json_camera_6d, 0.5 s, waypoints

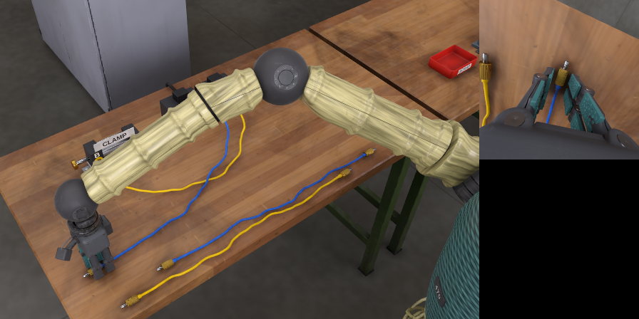R -328 243 1219, 0 70 72, -64 -55 53, 30. Camera 1069, 1 -69 -72
{"arm": {"position": [-0.328, 0.243, 1.219], "rotation": [-0.765, 0.462, -0.448, -0.644, -0.548, 0.534], "gripper": 0.030}}

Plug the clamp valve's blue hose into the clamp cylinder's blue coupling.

{"arm": {"position": [-0.328, 0.246, 1.223], "rotation": [-0.766, 0.464, -0.446, -0.643, -0.547, 0.536], "gripper": 0.000}}
